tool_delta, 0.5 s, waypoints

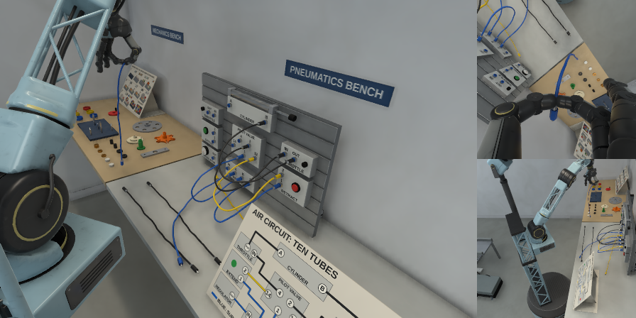R -430 267 1203, 14 99 9, -99 13 10, 0, tips 0 -11 158, 30 94 176, 0 7 159, -30 95 176. Base. Camera 769, 3 49 87, 100 -5 0

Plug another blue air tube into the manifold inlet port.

R555396642507502521500t500516489m500476482r500500500 B500500500
